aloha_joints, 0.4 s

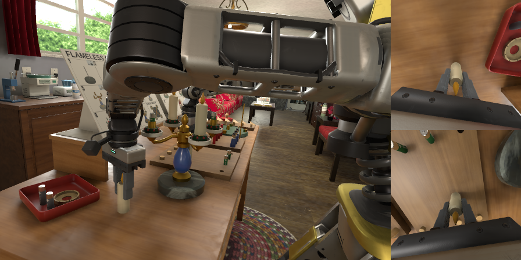R joints 87 41 -99 87 -92 79 -133, 494 -208 71, -1 0 -100, 0 100 0, 27. L joints 94 28 -114 80 -82 68 119, 512 155 53, 0 0 -100, 94 -34 0, 27. Torso joints 380. Base. Camera 186 566 340, 34 -91 -24, -93 -36 7
[1.638, 0.491, -1.996, 1.388, -1.429, 1.194, 2.080, 0.24, 1.512, 0.707, -1.728, 1.521, -1.603, 1.377, -2.317, 0.24, 0.380, 0.000, 0.000, 0.000]

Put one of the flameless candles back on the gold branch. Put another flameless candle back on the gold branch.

[1.655, 0.502, -1.976, 1.404, -1.427, 1.222, 2.084, 0.00, 1.537, 0.711, -1.730, 1.534, -1.587, 1.393, -2.313, 0.15, 0.380, 0.000, 0.000, 0.000]
